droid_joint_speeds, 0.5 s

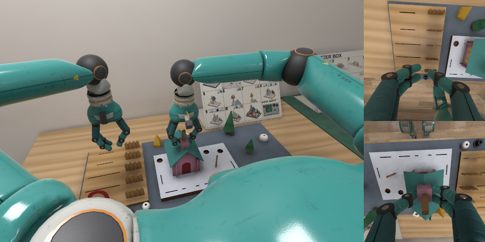R joints 103 30 -77 91 97 -87 -9, 428 39 989, 1 1 -100, -1 100 1, 23, tips 0 -20 145, 12 20 146, -12 20 147. L joints 106 78 -90 109 -74 81 -38, 435 260 1021, 0 0 -100, 0 -100 0, 13, tips 0 15 146, 12 -14 147, -12 -14 147. Torso joints 478. Base. Camera -69 156 1429, 80 -18 -58, -24 -97 -3

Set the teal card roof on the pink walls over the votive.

[0.00, 0.00, 0.00, 0.00, 0.00, 0.00, 0.00, 0.70, 0.000, -0.050, 0.013, 0.000, 0.036, 0.007, 0.000, 0.040, 0.010, 0.00, 0.00, 0.00, 0.00, 0.00, 0.00, 0.00, 0.90, 0.000, 0.000, 0.000, 0.000, 0.000, 0.000, 0.000, 0.000, 0.000, 0.000, 0.000, 0.000, 0.000]
